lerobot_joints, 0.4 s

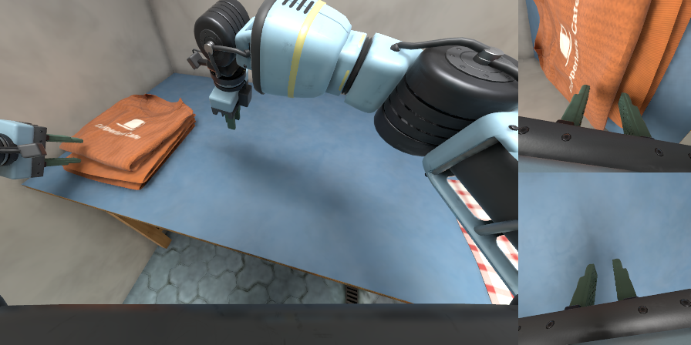R joints 132 -3 -89 61 -95 85 -9, 621 68 928, 27 6 -96, 93 -29 24, 24. L joints 134 91 -103 112 75 -44 -79, 547 486 887, 71 -9 -70, -67 24 -70, 43. Torso joints 314. Base. Head 0 52. Camera 218 0 1207, 62 0 -78, 0 -100 0
{"right_j1.pos": 132.2, "right_j2.pos": -2.6, "right_j3.pos": -89.2, "right_j4.pos": 61.4, "right_j5.pos": -94.7, "right_j6.pos": 84.9, "right_j7.pos": -9.0, "right_grip.pos": 22, "left_j1.pos": 133.8, "left_j2.pos": 91.3, "left_j3.pos": -102.8, "left_j4.pos": 112.1, "left_j5.pos": 74.7, "left_j6.pos": -44.4, "left_j7.pos": -79.2, "left_grip.pos": 39, "t1.pos": 313.6, "forward.pos": 0.0, "left.pos": 0.0, "turn_left.pos": 0.0, "pan.pos": -0.1, "tilt.pos": 51.7}

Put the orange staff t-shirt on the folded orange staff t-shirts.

{"right_j1.pos": 132.2, "right_j2.pos": -2.5, "right_j3.pos": -89.2, "right_j4.pos": 61.4, "right_j5.pos": -94.7, "right_j6.pos": 84.9, "right_j7.pos": -8.9, "right_grip.pos": 22, "left_j1.pos": 132.6, "left_j2.pos": 90.3, "left_j3.pos": -103.5, "left_j4.pos": 110.9, "left_j5.pos": 74.9, "left_j6.pos": -42.3, "left_j7.pos": -79.5, "left_grip.pos": 39, "t1.pos": 313.6, "forward.pos": 0.1, "left.pos": 0.0, "turn_left.pos": 0.0, "pan.pos": -0.2, "tilt.pos": 51.6}
